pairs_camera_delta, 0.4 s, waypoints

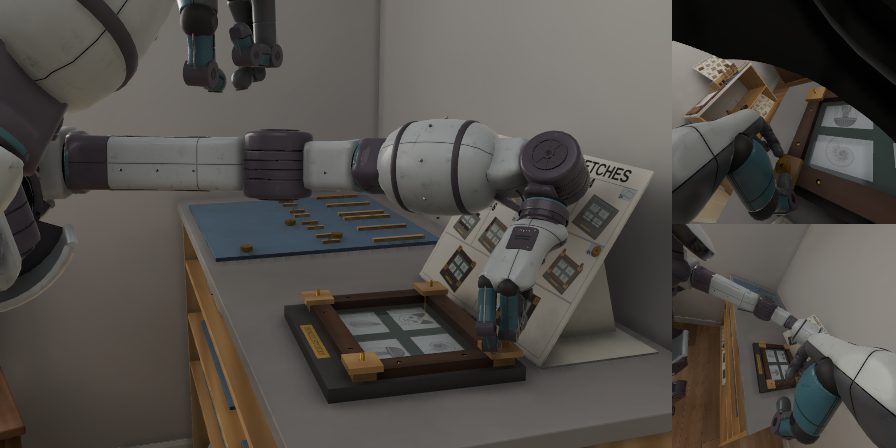R -96 -121 671, -1 97 24, 38 -22 90, 16, tips 24 32 133, 26 84 135, 8 55 93. L 220 161 956, -1 97 22, 51 -19 84, 17, tips 24 -32 133, 26 -83 135, 9 -55 82. Base. Camera 427, 0 -97 -24

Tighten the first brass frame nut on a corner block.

R: position x=+1 y=-1 z=+0 grip=-1 thumb thumb_x=+0 thumb_y=+0 thumb_z=+0 index index_x=+0 index_y=+0 index_z=+0 middle middle_x=+0 middle_y=+0 middle_z=+0 | L: position x=+2 y=-7 z=+2 rotation rx=+0.2 ry=-32.1 rz=-7.7 grip=-1 thumb thumb_x=+0 thumb_y=+0 thumb_z=+0 index index_x=+0 index_y=+0 index_z=+0 middle middle_x=+0 middle_y=+1 middle_z=+11 | base forward=+0 left=+0 turn_left=+0.0
